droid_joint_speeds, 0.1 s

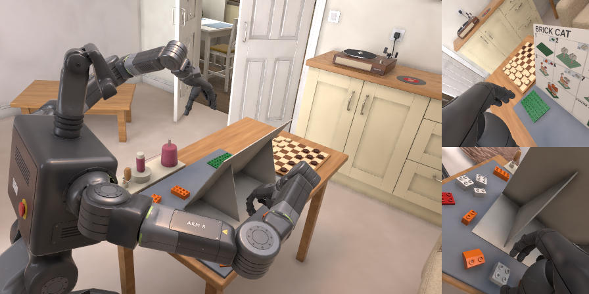R joints 91 47 -71 73 114 -87 -76, 563 -245 73, 0 0 -100, -20 98 0, 46, tips 15 16 124, 24 77 126, 6 78 125, -10 40 66, -21 39 59. L joints 122 32 -74 99 75 -98 64, 558 101 309, 0 0 -100, -100 0 0, 96, tips 15 12 123, 21 -106 124, 4 -106 125, -13 -107 122, -28 -104 102. Torso joints 131. Base. Camera -102 -798 785, 57 66 -49, 79 -61 8

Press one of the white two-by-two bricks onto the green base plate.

[0.00, 0.00, 0.00, 0.00, 0.00, 0.00, 0.00, 0.52, 0.000, 0.000, 0.000, 0.000, 0.000, 0.000, 0.000, 0.000, 0.000, 0.000, 0.000, 0.000, 0.000, 0.000, 0.000, 0.00, 0.00, 0.00, 0.00, 0.00, 0.00, 0.00, 0.00, 0.000, 0.000, 0.000, 0.000, 0.000, 0.000, 0.000, 0.000, 0.000, 0.000, 0.000, 0.000, 0.000, 0.000, 0.000, 0.000, 0.000, 0.000, 0.00]
